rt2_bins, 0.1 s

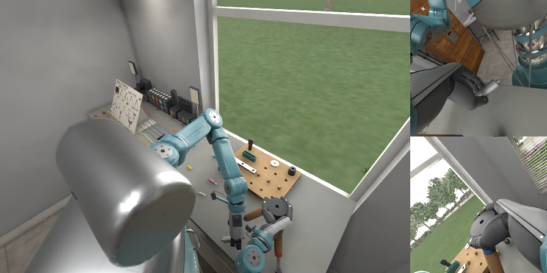R 421 228 233, 8 99 -9, 100 -9 -3, 35, tips 16 21 123, 24 74 124, 7 68 124. L 277 170 62, 0 0 -100, -5 100 0, 18, tips 15 -29 124, 24 -62 125, 6 -62 125. Base. Camera 215 -142 863, -4 76 -65, 100 0 -6

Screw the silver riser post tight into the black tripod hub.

0 128 128 128 128 128 128 202 128 128 128 128 128 128 128 128 128 128 128 130 125 123 128 248 128 128 128 128 128 128 128 128 128 128 128 128
